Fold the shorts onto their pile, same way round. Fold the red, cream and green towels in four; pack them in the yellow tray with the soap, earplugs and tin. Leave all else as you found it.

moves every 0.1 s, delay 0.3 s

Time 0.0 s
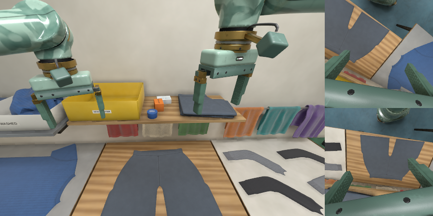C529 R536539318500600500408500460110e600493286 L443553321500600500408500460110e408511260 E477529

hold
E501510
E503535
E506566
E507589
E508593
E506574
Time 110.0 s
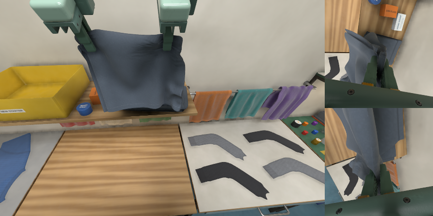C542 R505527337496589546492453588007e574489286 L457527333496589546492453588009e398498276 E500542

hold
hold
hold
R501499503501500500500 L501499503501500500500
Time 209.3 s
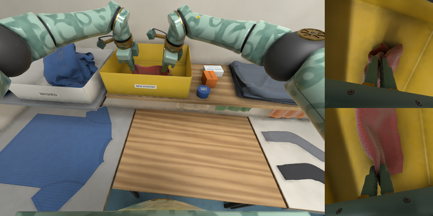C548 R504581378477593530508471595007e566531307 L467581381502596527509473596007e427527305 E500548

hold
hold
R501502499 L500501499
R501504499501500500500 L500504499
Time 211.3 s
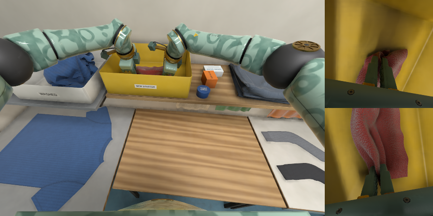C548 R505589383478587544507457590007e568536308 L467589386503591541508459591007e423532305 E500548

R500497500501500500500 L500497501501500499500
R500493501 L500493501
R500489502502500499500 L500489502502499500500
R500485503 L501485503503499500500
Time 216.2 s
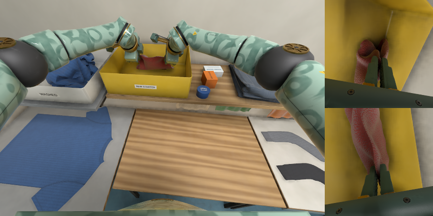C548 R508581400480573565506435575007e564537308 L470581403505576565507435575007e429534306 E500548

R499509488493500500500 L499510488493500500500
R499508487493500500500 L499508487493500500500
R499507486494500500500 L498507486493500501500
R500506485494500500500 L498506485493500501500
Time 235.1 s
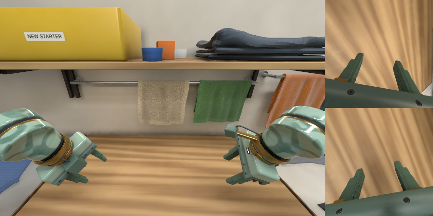C524 R552585321474588539525467591060e627548263 L450585320524588542561453564060e376551261 E500524

R496500517502504509500 L504500518510514502500
R496499518502503509500 L504500518511513503500
R496499518501503509500 L503499517510513503500
R496499517501503509500 L503499517510513502500e501500501
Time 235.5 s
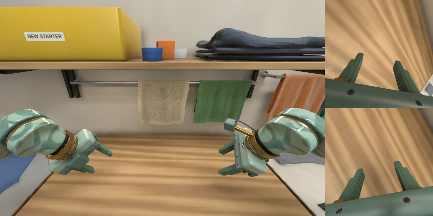C524 R551586329466583544534468588060e627551263 L451586328531583546575448542060e377553261 E500524

R496499518502503509500 L504499518511514502500
R496499518502503509500 L504499518511514503500
R496498518502503510500 L503499518511514503500
R496498518501503510500 L503499518510513502500
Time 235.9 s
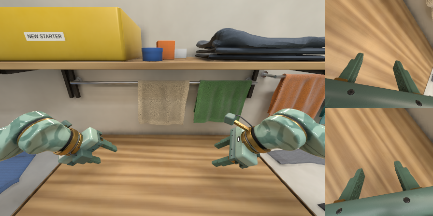C524 R549586337457578547542471586060e626554264 L453586336538577552583447518060e377554262 E500524

R496498518501503509500e497505504 L504499518511513502500
R496498518502503509500 L504498518511514503500
R496498518502503509500 L504498518511514503500
R496498518501503509500 L504498518511513503500
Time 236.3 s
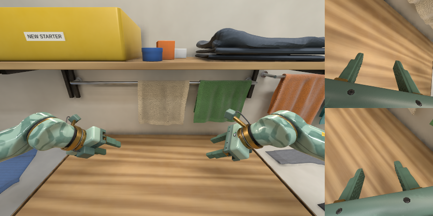C524 R547585345449570550550477584060e625558266 L454586344545570555586450492060e378556264 E500524

R495497519501503509500 L504498518511513503500
R495496519501503509500 L504497520512512503500
R495496518501502508500 L504496520514510503500
R495493518500501508500 L504495520514510504500
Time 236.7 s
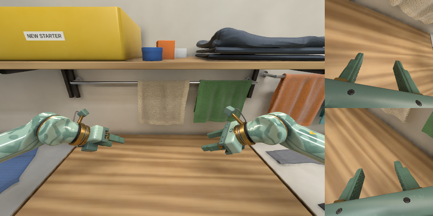C524 R545585353443562553556482581060e622561268 L456585352553564555585458468060e381557266 E500524

R495492519500501508500 L504493521514510504500
R494491519500502508500 L504491521514510503500
R494490519500502508500 L504491521514510503500
R494488519501502508500 L503491521514510504500
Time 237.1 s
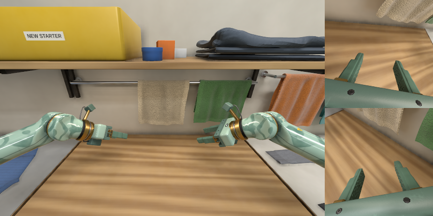C524 R543582361437555555559489580060e618563272 L458583361559556558580471448060e384560270 E500524

R494488519501501507500 L504491521514510504500
R494489517500501507500 L504491519513509503500
R495489515500501506500 L504491517511507503500
R497492511500501505500 L503493512509506503500
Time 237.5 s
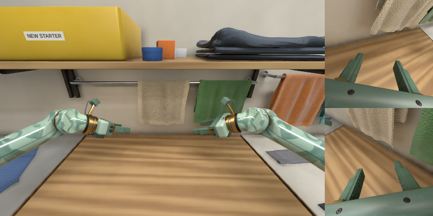C524 R540578369432548556562496578060e613565277 L459580370565548559572487432060e389562275 E500524

R498494507501501503500 L502494508507504502500
R499497503 L501497504
R499498501
hold
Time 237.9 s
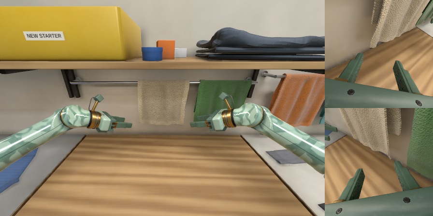C524 R539575375430543557563500578060e609566280 L461577376569543559565499424060e394563278 E500524

hold
R499502502 L501499501
R497504506 L504500503
R495506510 L507501506
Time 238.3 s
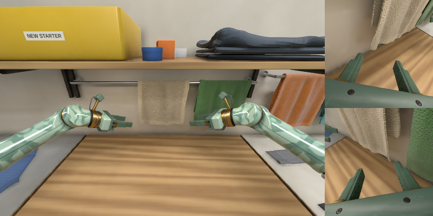C524 R538575375430542557563500577060e609566280 L461577377569542559565500424060e394563278 E500524

R493508513 L509502508500501500500
R491509514500501500500 L511502509
R490509514 L512503510
R490508513 L513504510
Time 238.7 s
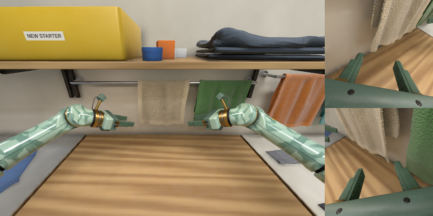C524 R536578379430542557563500578060e604567283 L463577379569542559565500424060e397564281 E500524

R489508512 L512505510
R488507512 L513506510
R487507511 L513507510
R486507511 L514508511
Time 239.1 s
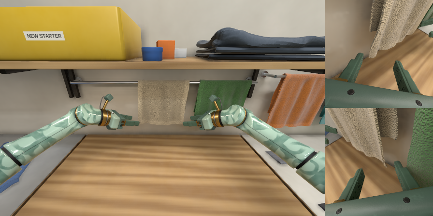C524 R532582385430542557564500577060e597568287 L469579384569542558564500424060e404564285 E500524

R485507510 L514509511
R488505508 L512507509
R492503505 L508504506
R496500502 L504501503
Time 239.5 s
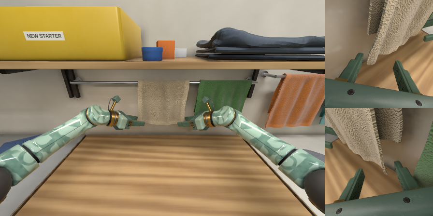C524 R526586390430543557564500577060e588568290 L475583389569542558564500424060e412565289 E500524

R499499500
hold
hold
hold
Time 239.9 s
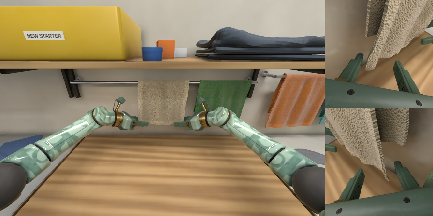C524 R524587391430543558564500577060e585568291 L477585391569542558565500424060e416565290 E500524

hold
hold
R500499499500500500460 L500499499500500500460
R500499499500500500460 L500499499500500500460
R500499499500500500460 L500499499500500500460
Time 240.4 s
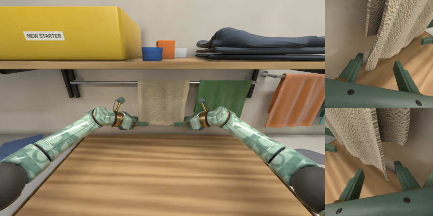C524 R524587391430543558564500577060e585568291 L477585391569542559565500424060e416565290 E500524

R500499499500500500480 L500499499500500500473
hold
hold
hold
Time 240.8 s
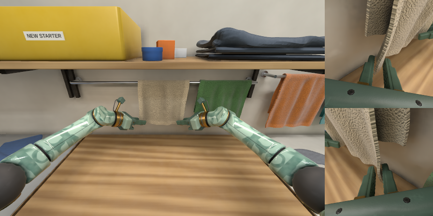C524 R524587391430543558564500577003e586568291 L477585391569542558565500424005e416565290 E500524

hold
hold
hold
hold
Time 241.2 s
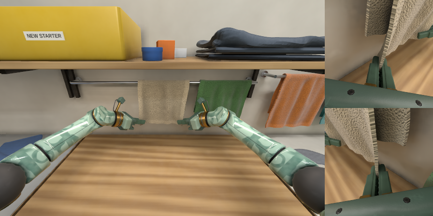C524 R524587391430543558564500577003e586568291 L477585391569542558565500424003e415565290 E500524

hold
hold
hold
hold
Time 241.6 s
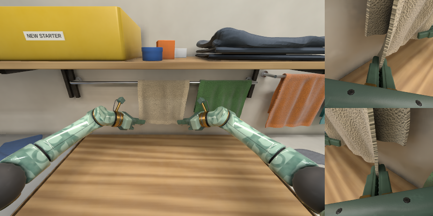C524 R524587391430543558564500577003e586568291 L477585391569542558565500424003e415565290 E500524

hold
hold
hold
hold
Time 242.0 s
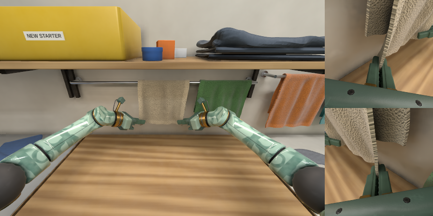C524 R524587391430543558564500577003e586568291 L477585391569542558565500424003e415565290 E500524

hold
hold
R500498496 L500499495
R500497491499500500500 L500498491499500500500
R501496484498499501500 L499497485498500500500
